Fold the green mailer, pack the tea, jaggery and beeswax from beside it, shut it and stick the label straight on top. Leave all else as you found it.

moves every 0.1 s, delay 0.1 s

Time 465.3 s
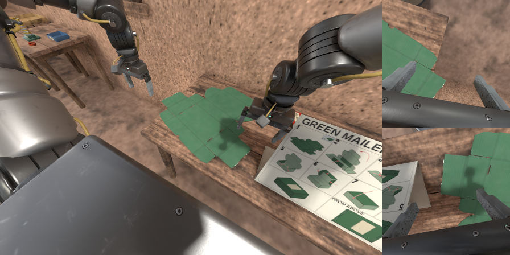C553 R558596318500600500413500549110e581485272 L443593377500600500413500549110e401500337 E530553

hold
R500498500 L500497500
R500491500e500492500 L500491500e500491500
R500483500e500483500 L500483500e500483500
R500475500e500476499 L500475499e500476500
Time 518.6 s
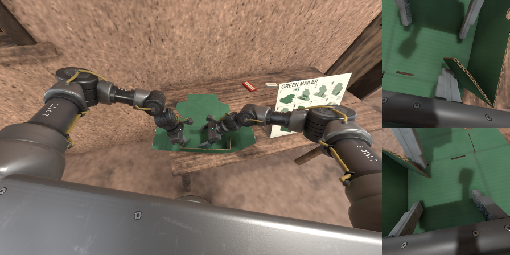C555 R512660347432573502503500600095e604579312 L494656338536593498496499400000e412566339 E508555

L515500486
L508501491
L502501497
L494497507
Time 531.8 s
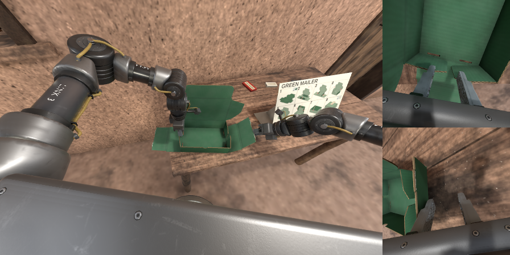C555 R580646346451580535587546515044e648565277 L487643349500600506497506400041e433547344 E508555

L499515504508498500500
L499512503507499500500
L499512503505500500500
L499512502502500500500
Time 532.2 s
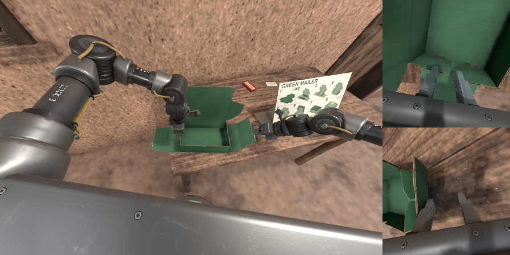C555 R580646346451580535587546515044e647565277 L487644349500599517498517402032e434548344 E508555

hold
hold
R483496505499498502500e494497511
R466491508499497504500e489498519
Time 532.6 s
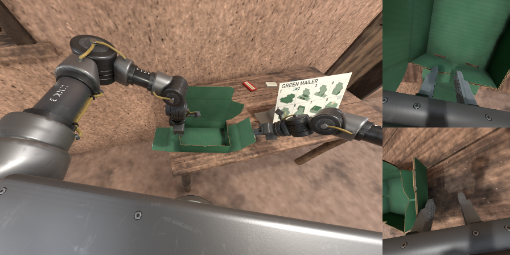C555 R578645347451580534587547515044e647565278 L487644349500598519498519402032e434548344 E508555

R456488508500497504500e486500522
R458490505500498503504e487502519
R463494503
R466496503500499501509
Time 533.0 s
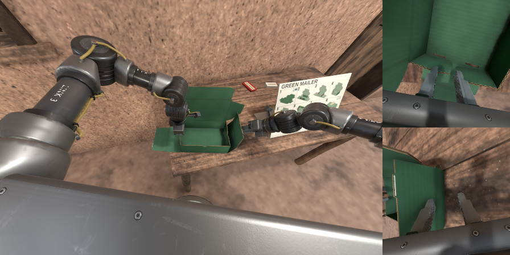C555 R562641348446578532584551518048e642565286 L487645349500598519498519402032e434548344 E508555

R471496503500500499500
R475495503500501498503
R474499503500502496500
R471507502499503493500
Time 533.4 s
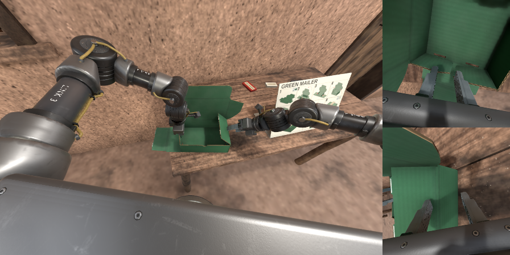C555 R551639349449579533586549517055e636566293 L486645350500598519498519402032e434548344 E508555

R474519501497505486500
R481526500495507479503
R489530499493510472500e432488553
R495530498492511468497
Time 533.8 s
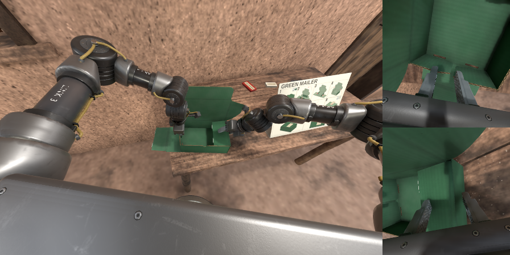C555 R543648348473591532596526507059e618564309 L487645349500598518498518402032e434548344 E508555

R501527500493510469500
R506523500493508473486e426493531
R510519500495506479500e442492520
R509517500496504486490e460493512
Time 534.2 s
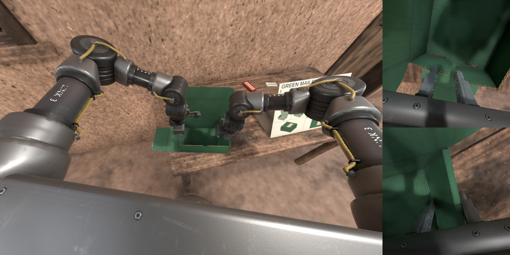C555 R546655347511596525599490495046e590560322 L487644349500598518498518402032e434548344 E508555

R509514501498502492486e481498505
R506511502499501497490e496502501 L498511502499500500511
R505509502499500500490e503503499 L498509502498499500500
R504507502500500502490 L498506502497499500514
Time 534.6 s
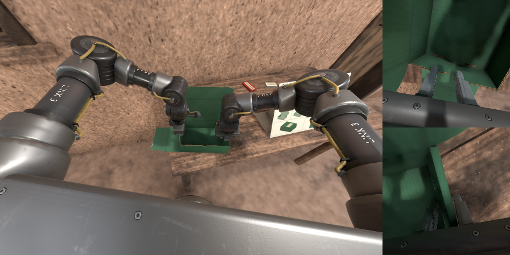C555 R549658347516596524599485494024e588559323 L486644350500598518498518402040e434548345 E508555

R503506503501499505490 L499507501
R500503504502498508490 L499508499497500500500
R501500506507498509500 L500508499
R502496508512498508493
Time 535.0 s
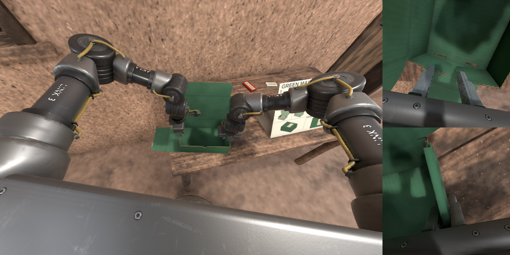C555 R549658347504596527600496497011e597559320 L486643350500599516499516401045e433547344 E508555

R503495508514499504500
R502497508513501500500
R500497506510501501500 L500508500
R500498504
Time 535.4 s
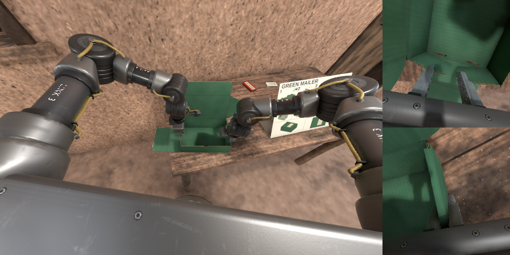C555 R550657349501592538600499498009e602560318 L487643349500599516499516401046e434547344 E508555

hold
L500508500
hold
R500501504504500501500
R501504505504499501500
R501508505
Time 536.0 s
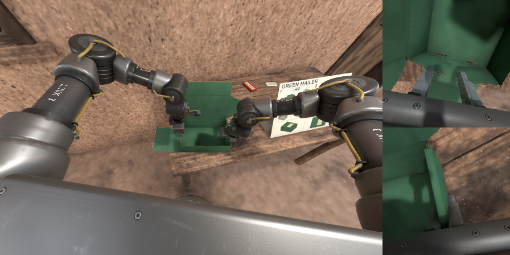C555 R550657349501592539600499499009e602560318 L487643349500599516499516401046e434547344 E508555

R501511504
R501512504
R501514504
R501516504 L499508500
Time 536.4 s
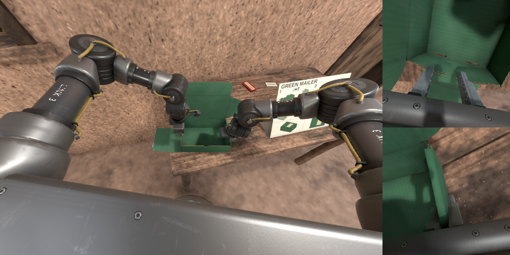C555 R550658350500592539600500499009e603561318 L487644350500599517499517401046e434547345 E508555

hold
hold
hold
R501516503503500500505
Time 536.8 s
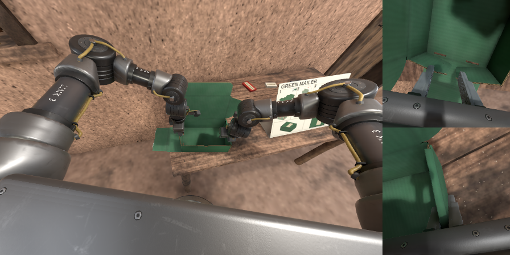C555 R550658350500592540600500499009e603562319 L487644350500599516499516401046e434547345 E508555

hold
hold
R501514504
R502514504
